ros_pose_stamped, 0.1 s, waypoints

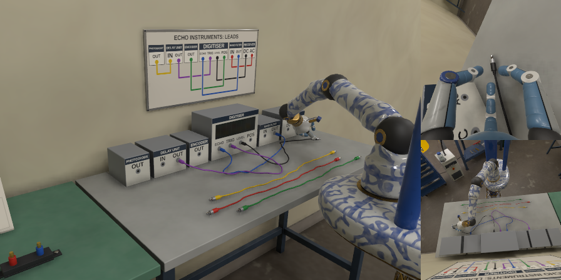R 625 -441 904, 1 -83 -56, -1 56 -83, 32, tips 0 -24 146, 21 12 146, -21 12 146. Base. Camera -330 1025 1435, 72 -61 -33, -64 -77 2
pose: {position: {x: 0.6247, y: -0.4407, z: 0.9044}, orientation: {x: 0.008, y: -0.884, z: 0.468, w: 0.001}}
gripper: {position: 0.0323}
thumb: {thumb_x: 0.0000, thumb_y: -0.0243, thumb_z: 0.1464}
index: {index_x: 0.0209, index_y: 0.0118, index_z: 0.1462}
middle: {middle_x: -0.0208, middle_y: 0.0120, middle_z: 0.1464}
base: {forward: 0.0000, left: 0.0000, turn_left: 0.000}

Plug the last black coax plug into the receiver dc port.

pose: {position: {x: 0.6264, y: -0.4506, z: 0.9042}, orientation: {x: 0.010, y: -0.884, z: 0.468, w: 0.000}}
gripper: {position: 0.0341}
thumb: {thumb_x: 0.0000, thumb_y: -0.0242, thumb_z: 0.1464}
index: {index_x: 0.0218, index_y: 0.0127, index_z: 0.1462}
middle: {middle_x: -0.0207, middle_y: 0.0121, middle_z: 0.1463}
base: {forward: 0.0002, left: -0.0005, turn_left: 0.000}
